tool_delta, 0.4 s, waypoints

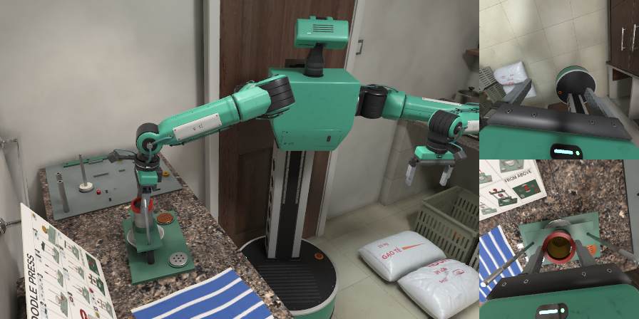R -266 640 901, -17 98 -5, -36 -1 93, 63. L 641 626 1045, 0 100 0, -100 0 -7, 110. Base. Camera 814, 2 47 88, 100 -3 0

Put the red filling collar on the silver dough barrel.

R499500508500500500490 L500499500500500500500 B500500500
